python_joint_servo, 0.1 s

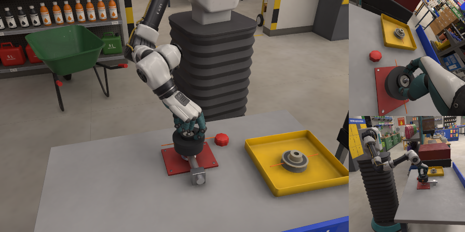R joints 14 35 98 57 -80 -33, 481 -346 108, 0 0 -100, 76 65 0, 41, tips 15 18 124, 23 74 125, 6 74 125, -10 43 56, -22 42 51. Torso joints 453. Base. Camera 1110 -629 638, -77 29 -56, 38 93 -3
arm.servo_j([0.248, 0.612, 1.714, 0.995, -1.393, -0.583])
arm.gripper.move(0.041)
arm.move_thumb(0.015, 0.018, 0.124)
arm.move_index(0.023, 0.074, 0.125)
arm.move_middle(0.006, 0.074, 0.125)
arm.move_ring(-0.010, 0.043, 0.056)
arm.move_little(-0.022, 0.042, 0.051)
torso.move(0.453)
base.move(0.000, 0.000, 0.000)

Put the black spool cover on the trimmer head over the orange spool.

arm.servo_j([0.244, 0.600, 1.694, 0.987, -1.381, -0.602])
arm.gripper.move(0.026)
arm.move_thumb(0.018, 0.054, 0.113)
arm.move_index(0.021, 0.056, 0.120)
arm.move_middle(0.006, 0.056, 0.119)
arm.move_ring(-0.010, 0.044, 0.056)
